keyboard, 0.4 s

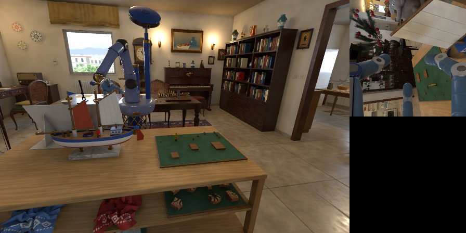R -350 163 957, 66 27 -70, 7 91 42, 64, tips 0 -40 147, 35 20 147, -35 20 147. Base. Camera 507, 1 31 95, 100 -2 0

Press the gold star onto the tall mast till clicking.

> d73 f59 w13 i4 q4 j4
